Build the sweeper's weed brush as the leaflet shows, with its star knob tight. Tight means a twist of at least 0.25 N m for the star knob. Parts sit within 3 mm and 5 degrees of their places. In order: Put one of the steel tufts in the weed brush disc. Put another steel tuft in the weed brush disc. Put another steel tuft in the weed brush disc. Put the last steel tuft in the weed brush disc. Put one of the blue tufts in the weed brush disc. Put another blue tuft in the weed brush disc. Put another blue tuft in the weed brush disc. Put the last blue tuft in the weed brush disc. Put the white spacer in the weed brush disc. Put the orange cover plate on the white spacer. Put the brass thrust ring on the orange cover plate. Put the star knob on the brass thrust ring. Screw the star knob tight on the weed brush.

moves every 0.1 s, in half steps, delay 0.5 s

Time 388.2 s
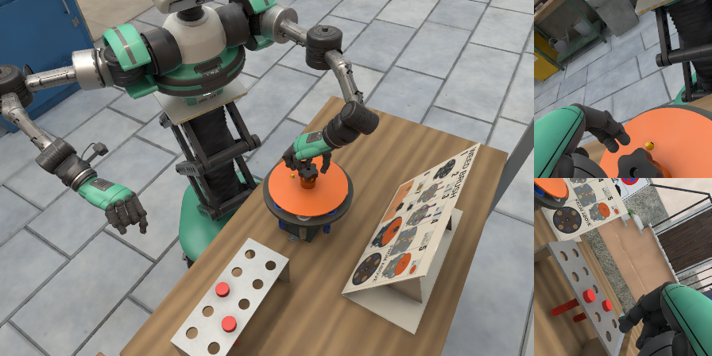C549 R416677371520587454592468479027t515518624i515576625m507544574r490540566l479539560e327642458 L517682418499600501595501470059t516491625i523416626m506416625r490459564l478460556e532642488

L570500578480444502500e547510656
L571500577482444503500e529512652
L574500576482444503500e512510649
L574502576482446503500
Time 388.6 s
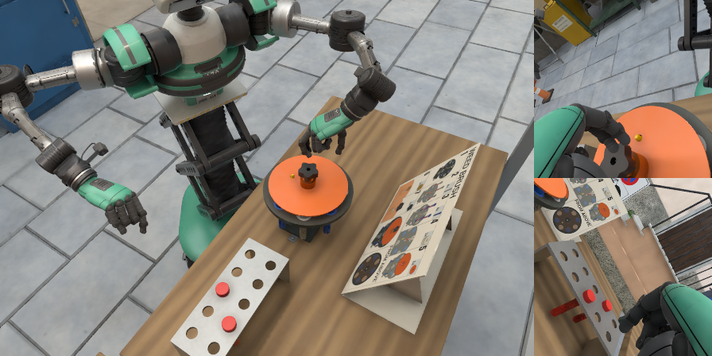C549 R416677371520587454592468479027t515518624i515576625m507544574r490540566l479539560e327642458 L529677428500600490600500501059t515491625i523416626m506416625r490460566l478460559e550641507

L571500577480446502500
L571500577480444502500
L571500577480444502500
L572500575483446501500
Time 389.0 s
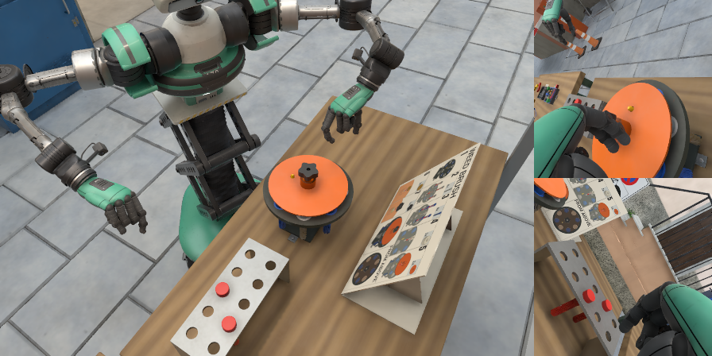C549 R416677371520587454592467479027t515518624i515576625m507544574r490540566l479539560e327642458 L543677443505597477592504539059t515491625i523416626m506416625r490460566l479460559e561643539

L572502575483446501500
L570500574481446500500
L563502570483448501500e445498577
L555500560486454501500e451504564
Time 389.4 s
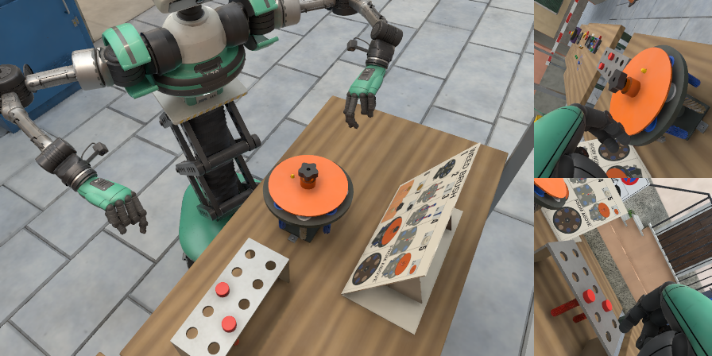C549 R416677371520587454592467479027t515518624i515576625m507544574r490540566l479539560e327642458 L558678458514594468571513569059t515491625i523416626m506416625r490460566l479460559e558645567

L544500544488466500500e463502543
L533498531491476499500
L517504519496486500500
L507500509
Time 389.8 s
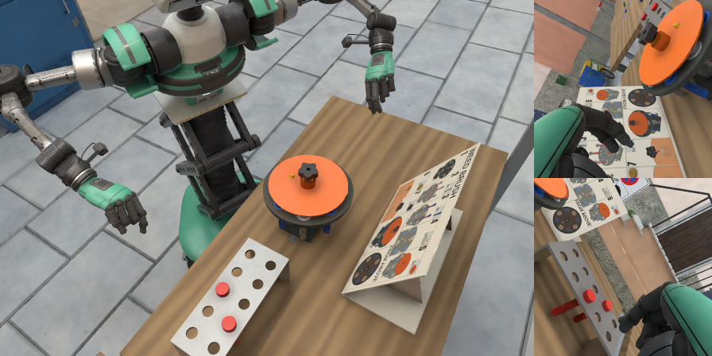C549 R416677371520587454592468479027t515518624i515576625m507544574r490540566l479539560e327642458 L572678472526589464540524588059t515491625i523416626m506416625r490460566l479460559e548645588

hold
hold
hold
hold
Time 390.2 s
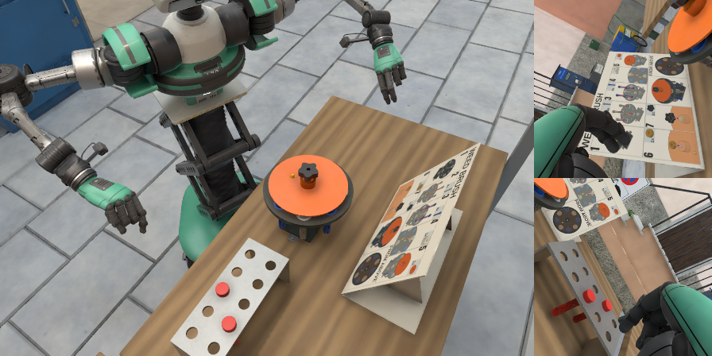C549 R416677371520587454592468479027t515518624i515576625m507544574r490540566l479539560e327642458 L581678480534587464520531593059t515491625i523416626m506416625r490460566l479460559e540645598

hold
hold
hold
hold
